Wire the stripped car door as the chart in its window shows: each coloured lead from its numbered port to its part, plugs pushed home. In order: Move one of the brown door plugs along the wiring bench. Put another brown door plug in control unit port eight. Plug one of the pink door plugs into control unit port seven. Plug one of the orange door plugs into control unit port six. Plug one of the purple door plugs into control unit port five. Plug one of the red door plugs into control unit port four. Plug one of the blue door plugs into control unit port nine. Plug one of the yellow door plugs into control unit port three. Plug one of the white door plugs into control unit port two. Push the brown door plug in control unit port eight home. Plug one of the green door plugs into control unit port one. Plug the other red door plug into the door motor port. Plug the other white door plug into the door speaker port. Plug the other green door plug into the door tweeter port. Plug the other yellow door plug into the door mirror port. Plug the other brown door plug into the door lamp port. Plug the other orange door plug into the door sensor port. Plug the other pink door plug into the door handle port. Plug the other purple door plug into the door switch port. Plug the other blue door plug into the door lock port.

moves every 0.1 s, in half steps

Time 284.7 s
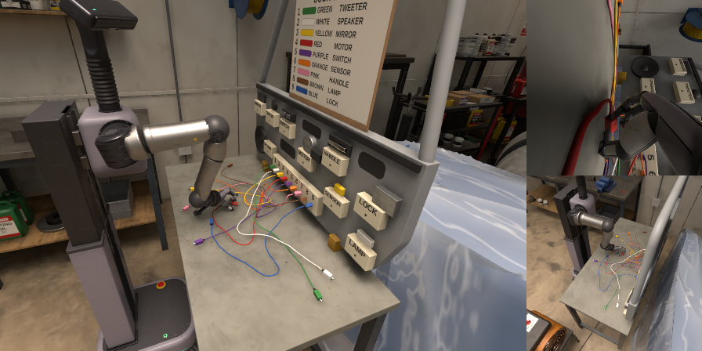C529 R475670492571569513512471595014t514521590i514558591m505536563r491533556e464575457

Rt501504500
Ri501495500
Ri501495500
Rt500502500i500495500
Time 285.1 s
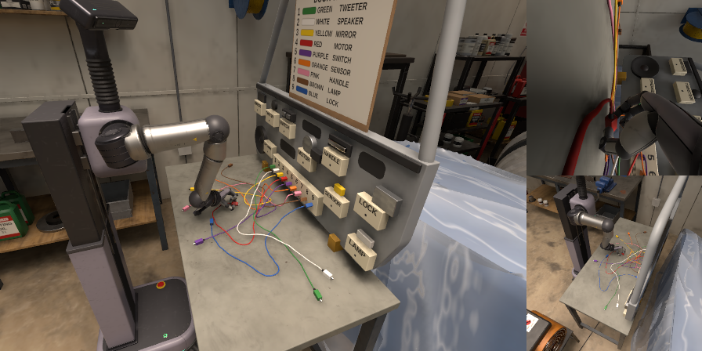C529 R475670492571569513512471595007t514525591i515552592m506536563r491533556e464575457

Rt500503500i500497500
Rt500499500i500499500
Rt501507496i502492495m500500498r500501499
Rt502516491i503484489m500500497r500500497
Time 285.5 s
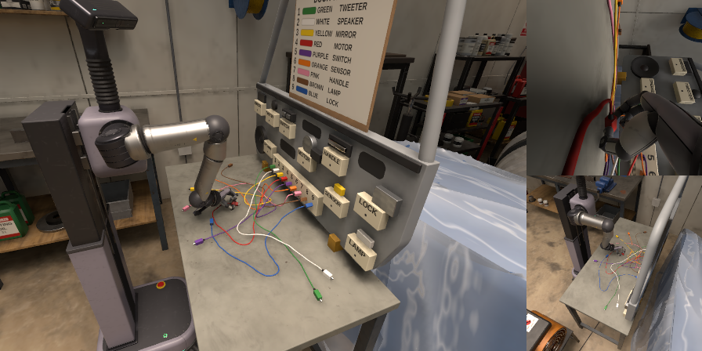C529 R475670492571569513512471595005t514526590i515550591m506536562r491534555e464575457

Rt503522487i504481485
R498490501t503520488i504481486m500500497r500500498
R498480501t504521488i504479485m500500497r500500498
R498462501r500500498
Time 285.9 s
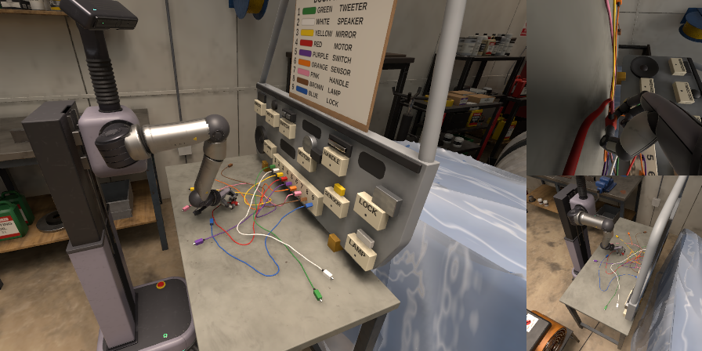C529 R475669492571569513512470595003t514527590i515550592m506536558r491534552e464574457

R499450502t504521487m500500497r500500498
R499450502
R498460501i505479483m500500497r500500498
R498476501
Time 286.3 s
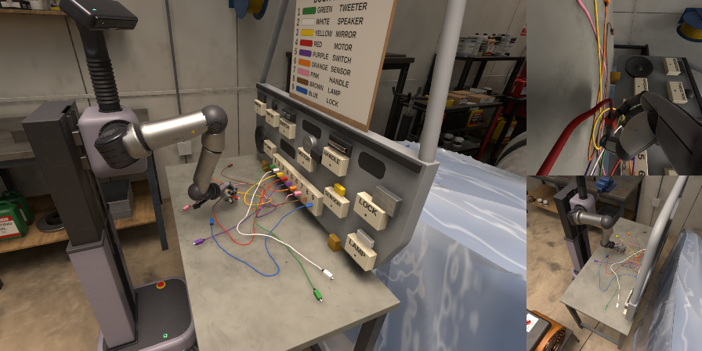C529 R475662492571569513512471595003t514527590i515549592m506536555r492534550e462566456

hold
Rm500501499r500501498
hold
hold
R500484500
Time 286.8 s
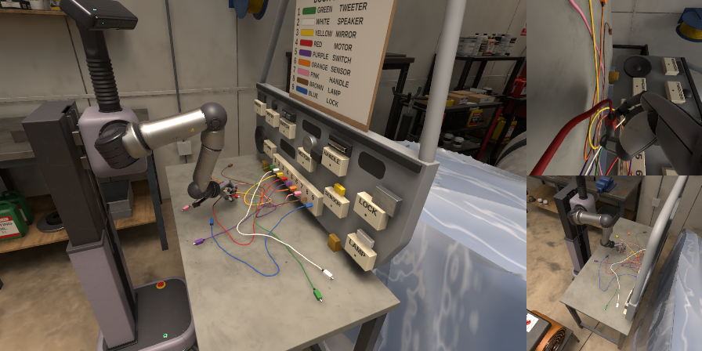C529 R475660492571569513512471595004t514527590i515549592m506537553r491535547e462564456

R504464499498498501500r500501499
R515436496492494500500e479420475
R530416490486490502500
R549412483478484502500
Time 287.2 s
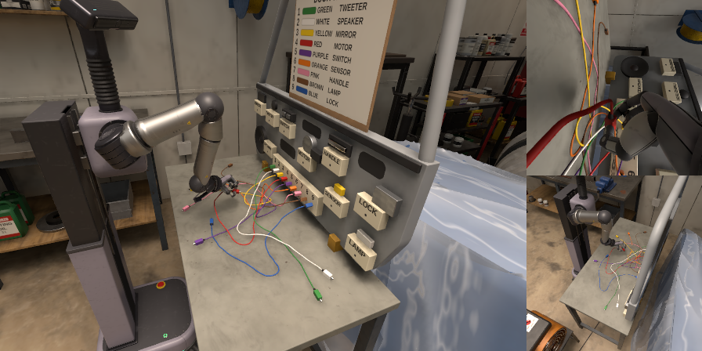C529 R477652492570570512509474596004t514527591i515549592m506537553r491536547e459554452

R562418477471478501500
R572426475468476502500
R578430473465476501500
R581430470465474499500
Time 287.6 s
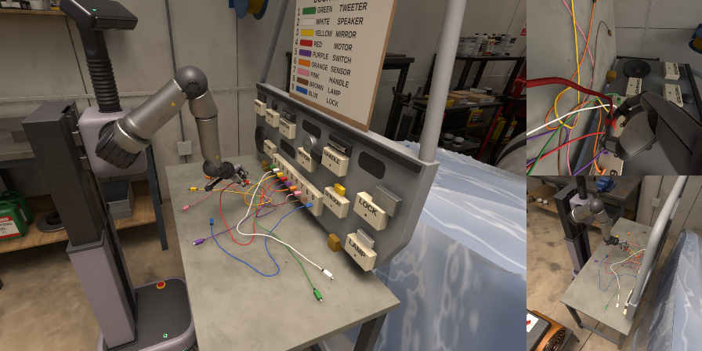C529 R488640488568573509497490599004t515527591i515549592m506537553r491536547e450537445

R583430470462472498500
R583430470462472496500
R579434471462472496500
R570442475467476494500e530564316
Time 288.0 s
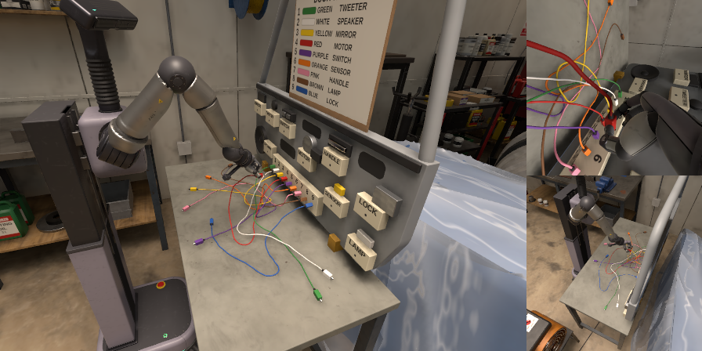C529 R502628483568574505480512597004t515527591i515549592m506537553r491536547e446531430

R564448475473482491500e539604312
R557454473479486491500e532608353
R557454473477486492500e521584414
R562450475475484490500e516556460
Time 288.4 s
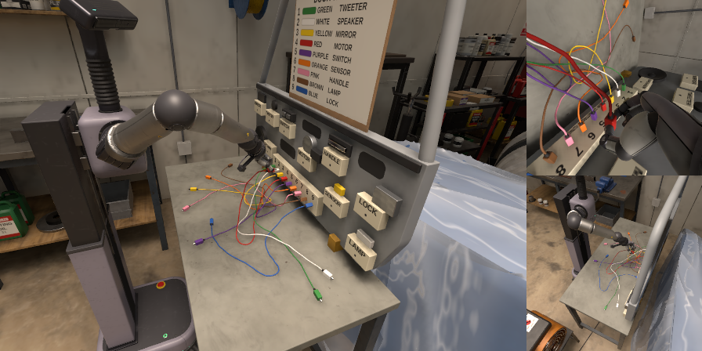C529 R512620478571571502471526592003t515527591i516549592m506537553r491536547e452547404

R568450482473480491500
R574458489477482492500
R572474500482486494500
R567492511
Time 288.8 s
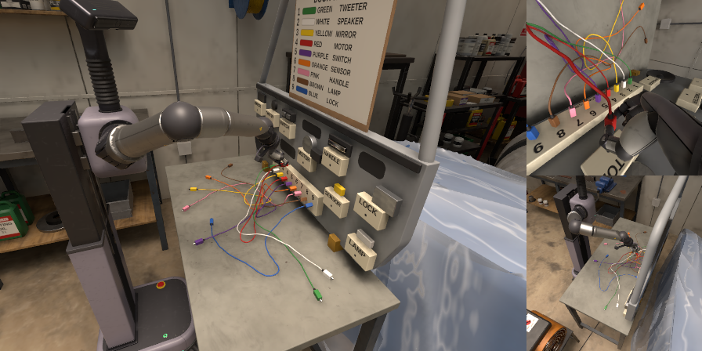C529 R525613476574567500464540584003t515527591i516549592m506537553r491536547e455553405

R555504521495496497500
R540508518
R526506514
R512502507
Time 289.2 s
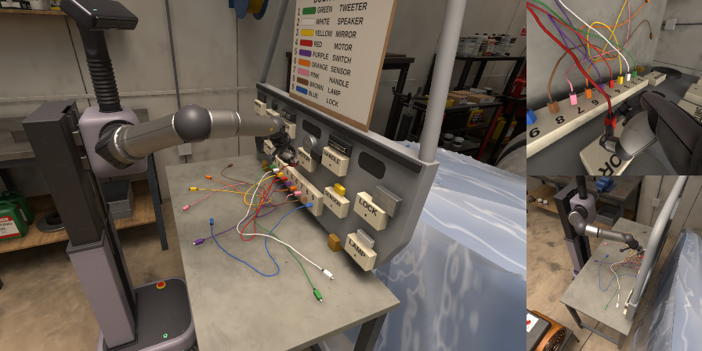C529 R533614478574567500462542582004t515527591i515549592m506537553r491536547e459556411

hold
hold
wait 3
R498496501
hold
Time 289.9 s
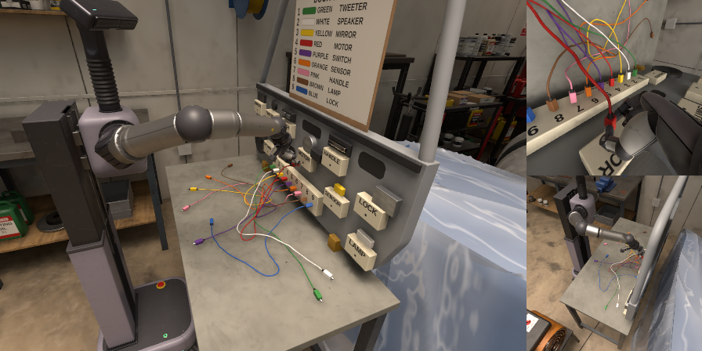C529 R534614479575567500463542583004t515527591i515549592m506537553r491536547e460556412

hold
R499496504498500501500
R502496506499500502500
R504496507
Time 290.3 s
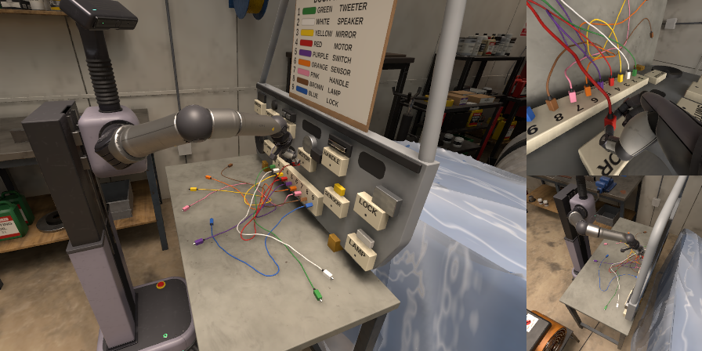C529 R534614479574567499462542583004t515527591i515549592m506537553r491536547e460556412

R506496507
R506496507
R506496507
R506498507
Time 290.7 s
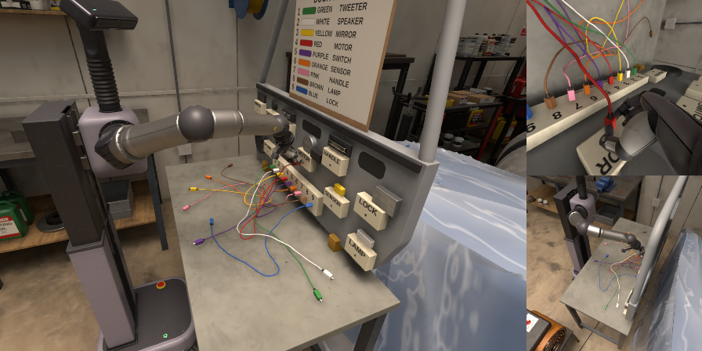C529 R535614480574568499462542582004t515527591i515549592m506537553r491536547e461556414

R508498506
R507498504
hold
R502498501
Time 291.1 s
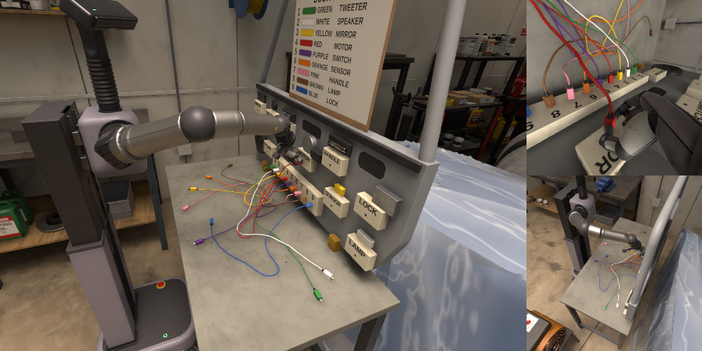C529 R536614481574568499462542582004t515527591i516549592m506537553r491536547e461557415

R502498501
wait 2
R507498502
R514498505
R518500506
R522500506
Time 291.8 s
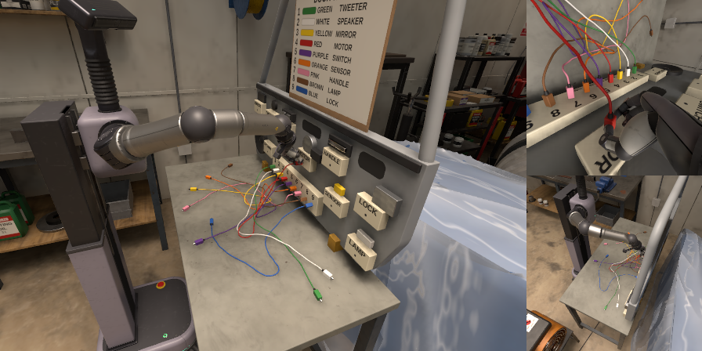C529 R537614481573568499462542582004t516527591i516549592m506537553r491536547e462558416

R524500506
R527502507
R526502505
hold
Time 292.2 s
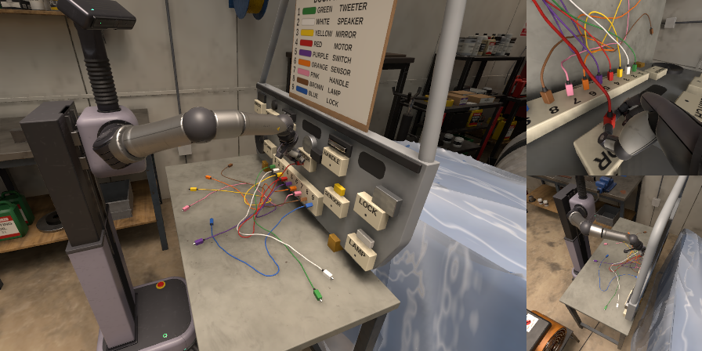C529 R539614482573568499462542582004t518527590i516549592m506537553r491536547e463559418

hold
hold
R506498500t500517490i503483489
R498496501t500506497i501494497
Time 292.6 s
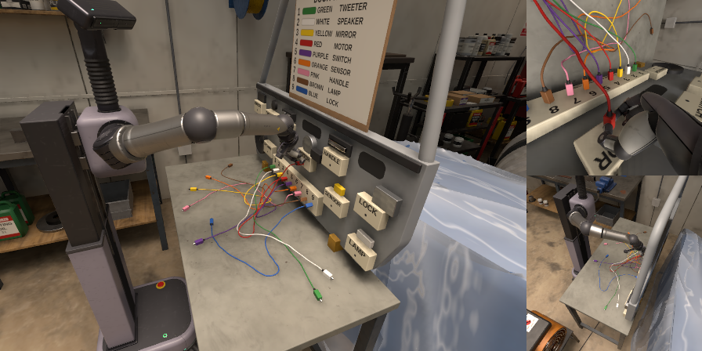C529 R539614482574568500462542582004t518527590i516549592m506537553r491536547e463559418

R492490502t500499500i500501500
R484480502t500498500i500502500
R467466499t500496501i500503500
R447452495t500495500i500504499
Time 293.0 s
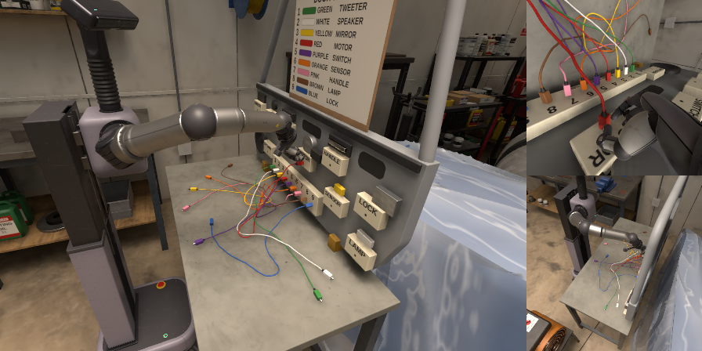C529 R536611482574567499462542582008t518524590i516552592m506537553r491536547e461556416

R432448485t498494501i499508500m500499504r500499504
R430452479t497496500m500499506r500499505e465466447
R441464480t497498500i499504500m500499506r500500506
R457474485m500500505r500499505
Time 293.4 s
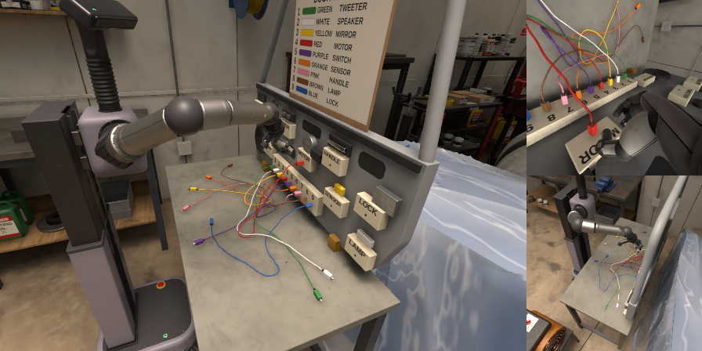C529 R526603478574567499462542582015t515520591i515559592m506536559r492535552e456550408

R473486493t499500500
Rr500499502
Rm500500501
Rr500500501
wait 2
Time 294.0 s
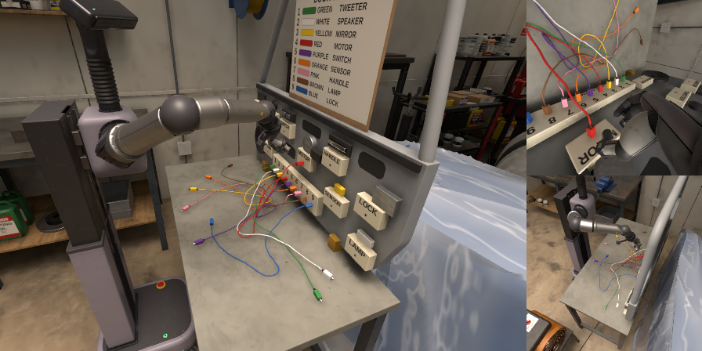C529 R524602478574567499462542582015t515520591i514559592m506536562r492534555e454549406

Re498492507
Re490474517
Re483456529
Re479448537
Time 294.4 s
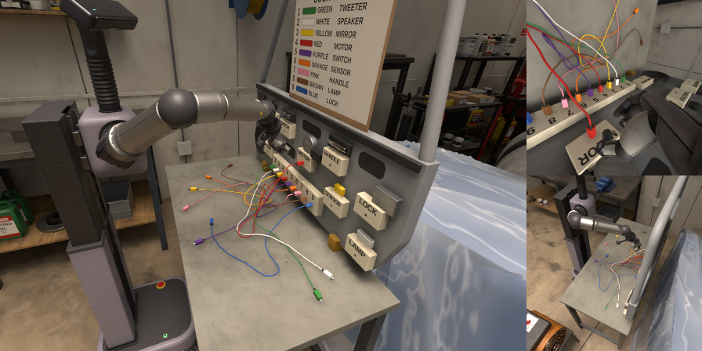C529 R524602478574568499462542582015t515520591i514559592m506536562r492534555e452545408

Re478448541
Re478452543
Re480458542
Re481462544
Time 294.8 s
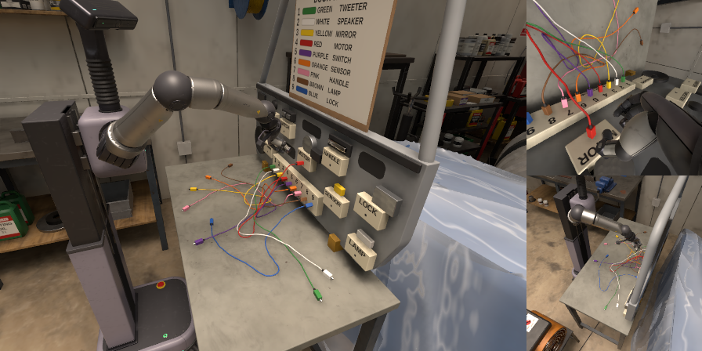C529 R524602478574568499462542582015t514520591i514559592m506536562r492534555e449537415

Re485470537
hold
hold
hold
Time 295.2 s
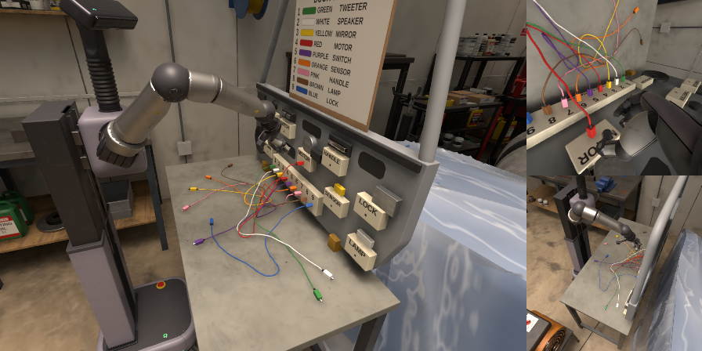C529 R524602478574567499462542582015t515520591i514559592m506536562r492534555e447533419

hold
hold
hold
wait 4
R493506487502506499500
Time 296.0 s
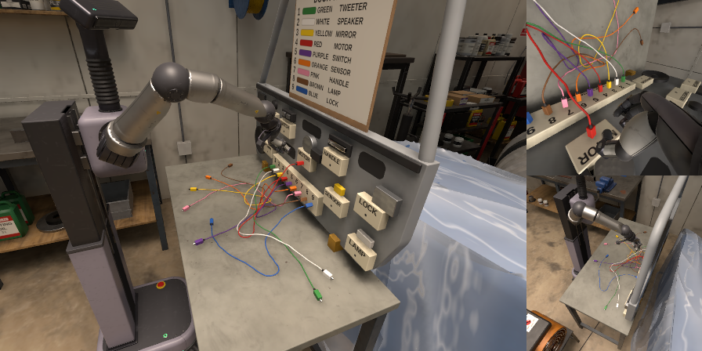C529 R524602478574568499462542582015t514520591i514559592m506536562r492534555e447533419

R486514471504512501500
R476528440507522502500
R466538418509530502500
R459546401511536501500
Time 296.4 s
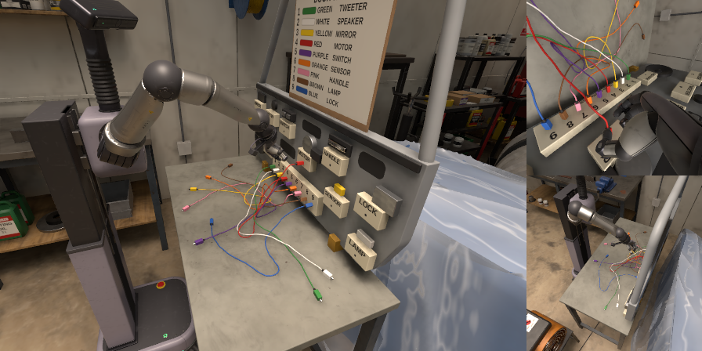C529 R520607467573568493473538588015t514520591i514559592m506536562r492534555e444532415

R457550393513540501500
R463556390515542500500
R472558387515544500500
R490560391516546498500
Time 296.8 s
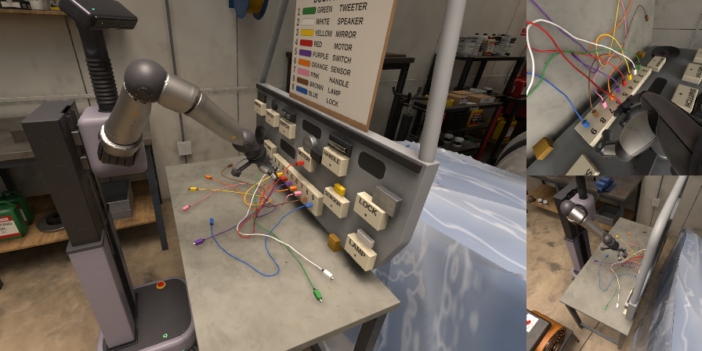C529 R514617448570569481495530595015t514520591i514559592m506536562r492534555e438531406

R508560399516546498500
R523560407514546496500
R531558415514544496500
R534556419511544495500
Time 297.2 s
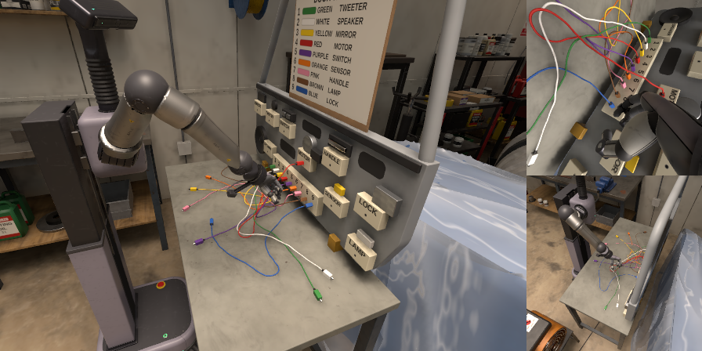C529 R518627432564570470521522595015t514520591i514559592m506536562r492534555e439535401

R537556420513544494500
R545556418513546493500
R557560419512546491500e541562483
R576560426512546491500e551570497
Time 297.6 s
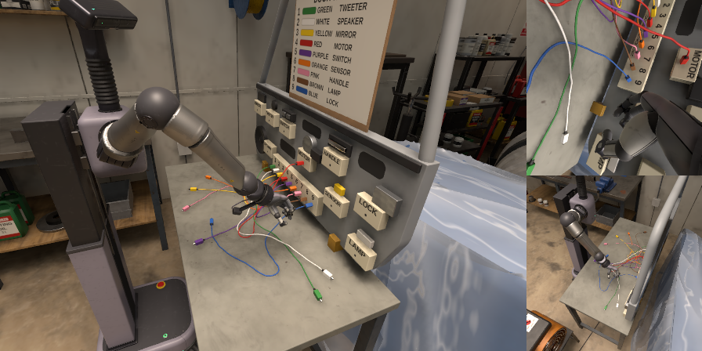C529 R526637418558571459546513588015t514520591i514559592m506536562r492534555e445543398

R592560434510546489500e561578511
R605558443510544489500
R609556451510542489500
R604558456507540488500
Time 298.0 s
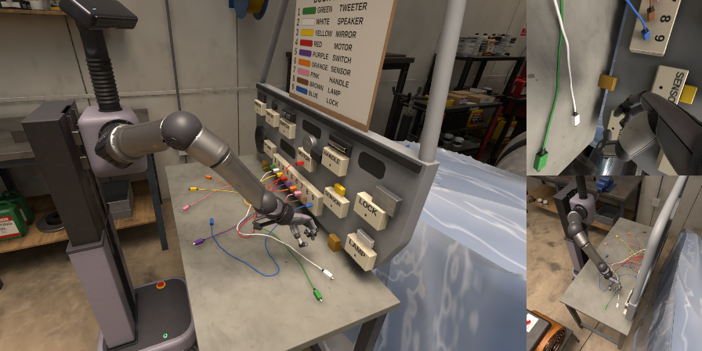C529 R543647407550570449567506574015t514520591i514559592m506536562r492534556e455556401

R596562462507536488500
R571572473506528490500
R548576485505518495500
R521566494
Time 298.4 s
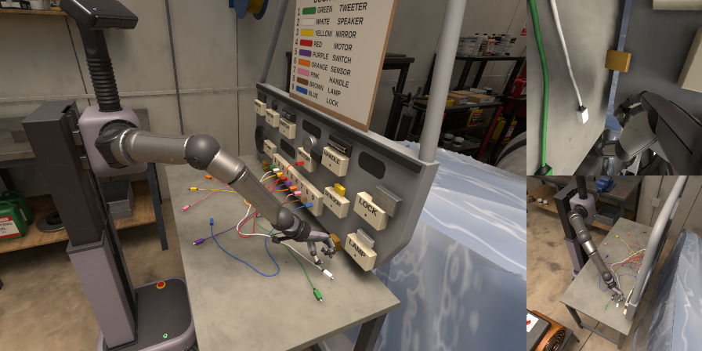C529 R555659402544570444579501562015t514520591i514559592m506536562r492534556e464573409

R509548502
R501526502499500498500
hold
hold
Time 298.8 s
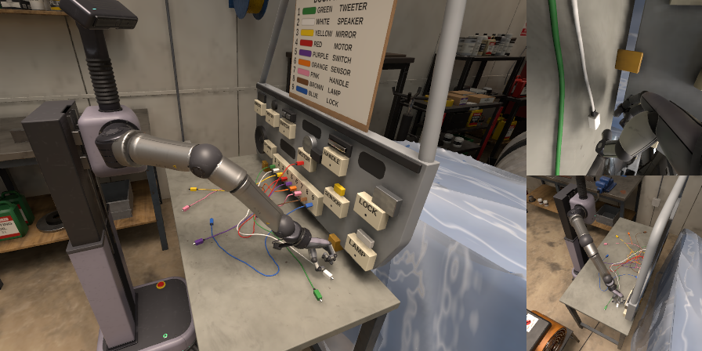C529 R555664402544569443579500562015t514520591i514559592m506536562r492534556e465580411

R497498503
hold
hold
R500512500503498503500
R501524496507496504500
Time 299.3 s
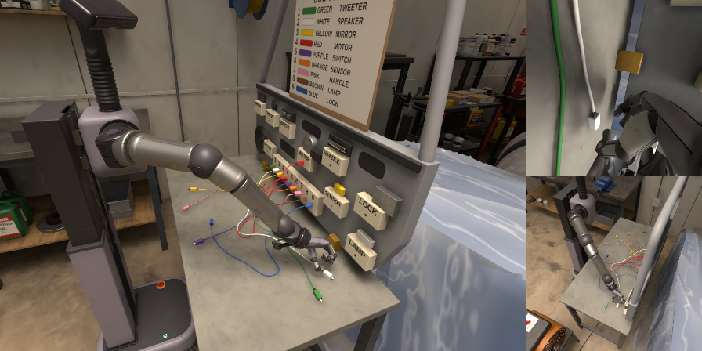C529 R555664402544570444579500562015t514520591i514559592m506536562r492534556e465580411

R500534494507496504500
R500530494505496503500
R499522496
R500514500
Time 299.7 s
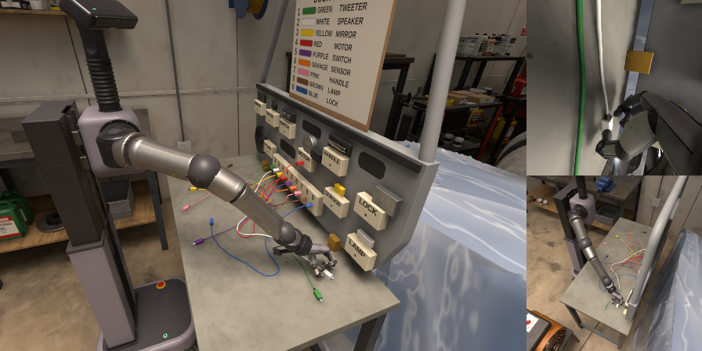C529 R556670401544573447577500563015t514520591i514559592m506536562r492534556e464587409

hold
R499502502
hold
hold
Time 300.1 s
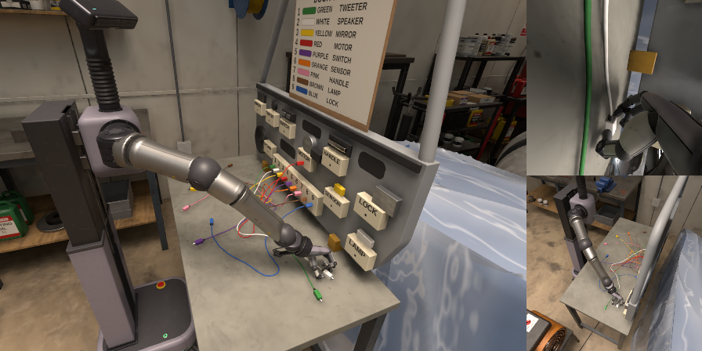C529 R556671401544573447577500564015t514520591i514559592m506536562r492534556e464588409

hold
Rt500505500i500495500
hold
Ri500495500
Ri501495500
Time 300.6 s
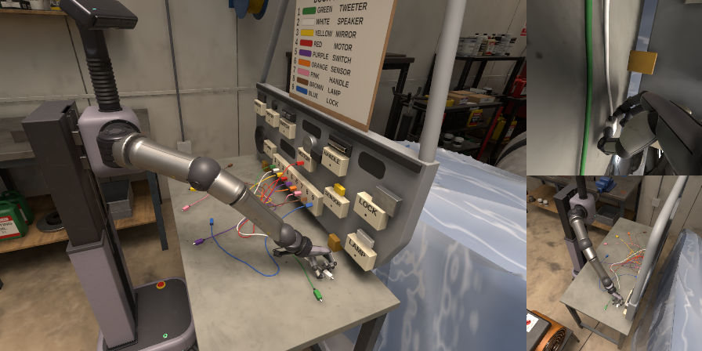C529 R556671401544573447577500564008t515524591i515554592m506536562r492534555e464588409

Rt500501500i501495500
Rt500502500i501495500
Rt500503500i500495500
Rt500499499i500499499
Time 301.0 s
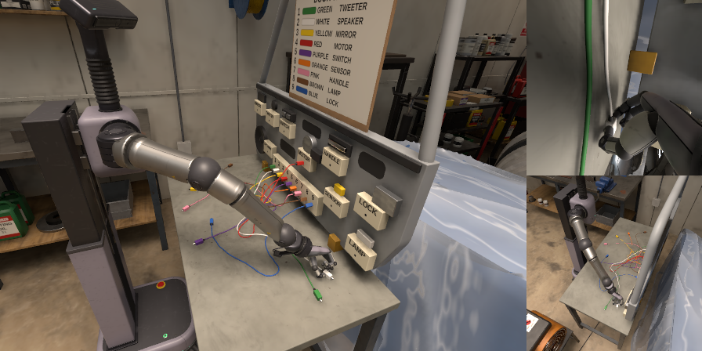C529 R556671401544573447577500564005t514526591i515549592m506536562r492534556e464588409

Rt501508496i502492495m500500499r500500499
R498498501t502517490i503485489m500500497r500500497
Rt503522487i504481486
Rm500500497
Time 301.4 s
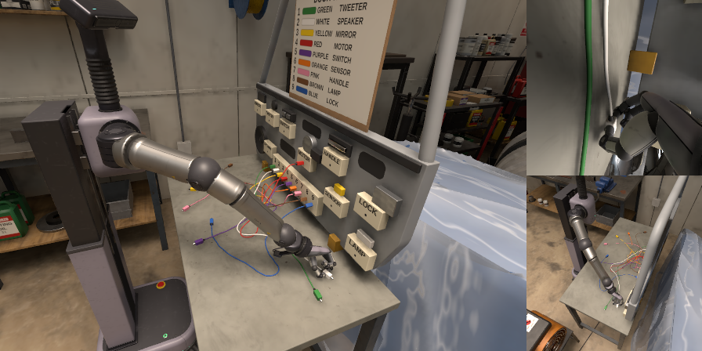C529 R556671401544573447577500564003t515527590i516549591m506536559r492534553e464588409

R498494501t503522486i504479484m500500497r500500498
R498484501r500500498
R498468501m500500497r500500498
R496452501
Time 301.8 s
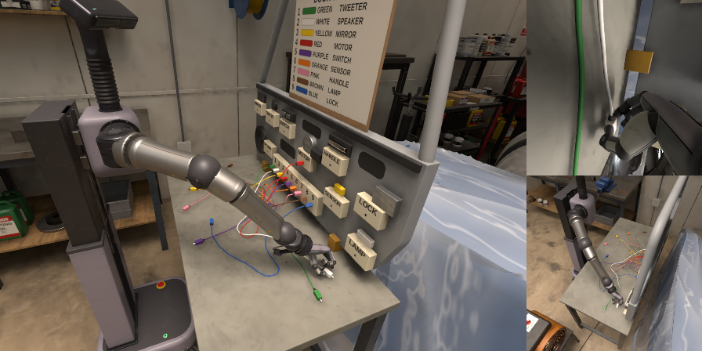C529 R556669401544573447577500564003t515527591i515549592m506536556r492534551e464587408

R496448501m500500497r500500498
R496454501
R496466501
Rm500501499r500501498
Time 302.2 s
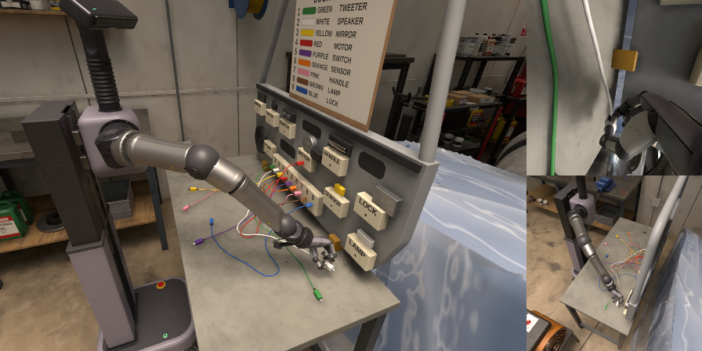C529 R555662401544573447577500564003t515527591i515549592m506536553r492534549e464579407

R498490501
hold
hold
R489490499m500501500r500501499
R478482494
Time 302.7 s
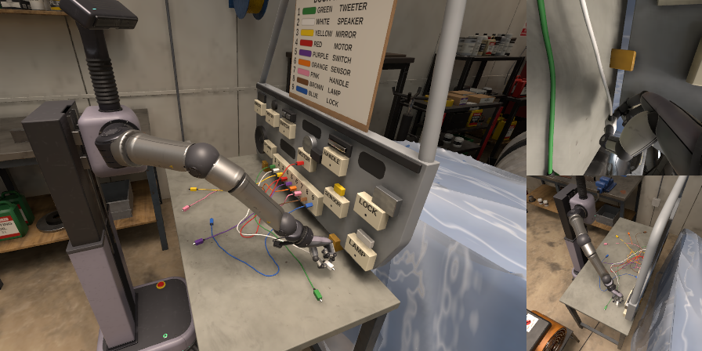C529 R555661401544573447577500564004t515527591i515549592m506538553r492535547e464578407

R459468484
R442456478
R428440471e456424441
R421428469e442416439
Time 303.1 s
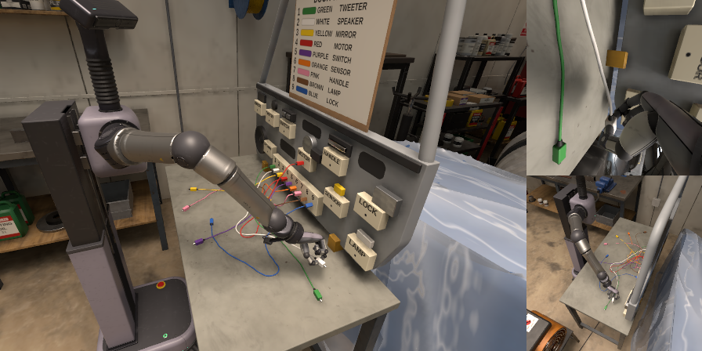C529 R546653397544572447577500564004t515527591i515549592m506538553r492536547e459568401

R419414468
R422406471
R429402473
R436408476
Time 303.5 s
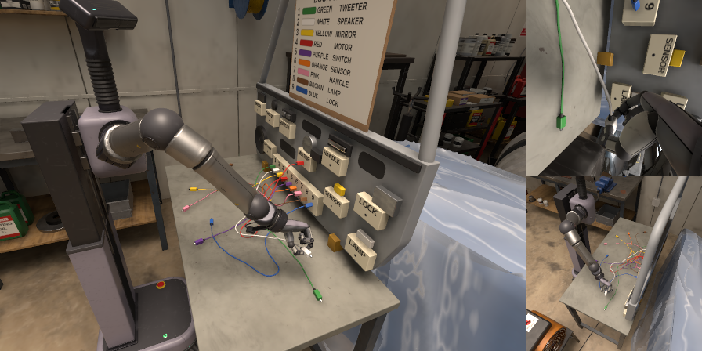C529 R533638392544573447577499564004t515527591i515549592m506538553r492536547e448553392

R449424478
R462444483
R479466491
R491484496
